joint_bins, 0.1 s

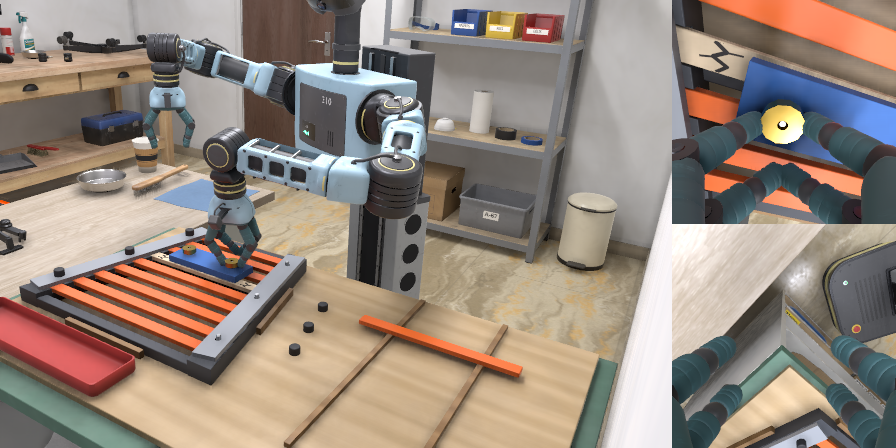R joints 112 64 -93 118 -74 100 75, 400 -241 198, 0 0 -100, -94 34 0, 60, tips 19 -38 131, 19 38 131, -19 37 131, -19 -38 131. L joints 74 52 -74 109 -92 96 8, 437 189 73, -8 -7 -100, 68 -73 0, 20, tips 19 17 131, 19 -19 131, -19 -6 127, -19 3 127. Torso joints 658. Base. Camera 902 1178 587, -54 -75 -38, -82 57 4

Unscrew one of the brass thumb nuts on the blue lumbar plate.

128 128 128 128 128 128 128 137 128 128 128 128 128 128 128 128 128 128 128 128 128 129 128 129 125 124 170 12 128 128 128 128 128 128 128 128 128 128 128 128 128 128 128 128
